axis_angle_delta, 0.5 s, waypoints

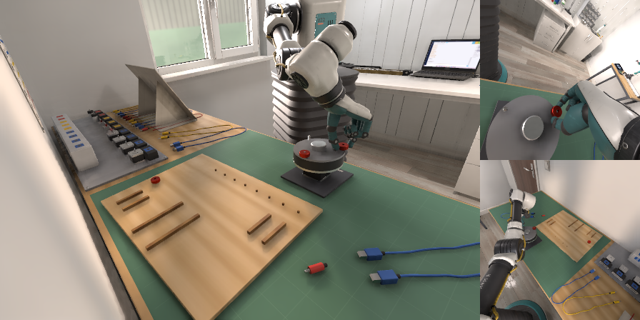R 605 -211 107, 0 0 -100, -6 100 0, 12, tips 15 28 124, 15 66 126, 7 43 74, -10 41 66, -21 39 60. Base. Camera 1103 -545 387, -87 13 -48, 19 98 -9

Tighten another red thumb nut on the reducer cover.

position: -0.1 -0.1 -0.1; rotation: -0.01 0.01 -1.00 43.6; gripper: 0.0; thumb: 0.1 1.1 -0.3; index: 0.2 -1.5 -0.4; middle: 0.0 0.0 -0.4; ring: 0.0 0.0 -0.3; little: 0.1 0.0 -0.3
base: 0.0 0.0 0.0
